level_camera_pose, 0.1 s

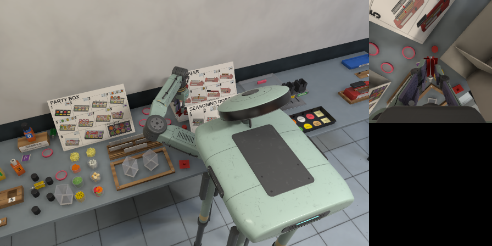R -23 1157 1219, -1 100 -1, 86 0 -52, 18. Base. Camera 2107, 0 72 69, 100 0 0
R494789555499600499586500448018 B500500500

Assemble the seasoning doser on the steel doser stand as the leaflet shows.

R494789555499600499586500448016 B498485500
